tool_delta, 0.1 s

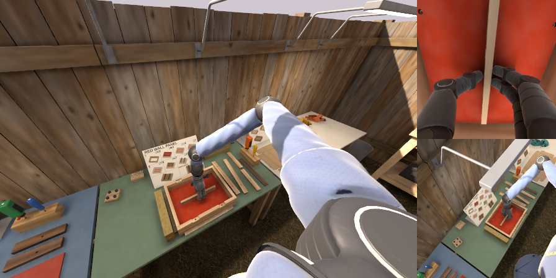R -67 882 540, 1 100 -4, 48 -3 -88, 18, tips 0 -19 177, 15 21 178, -15 21 179. Base. Camera 929, 0 60 80, 100 0 0

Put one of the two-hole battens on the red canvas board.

R500500500500500500523t500487500i500509500m500509500 B500500500
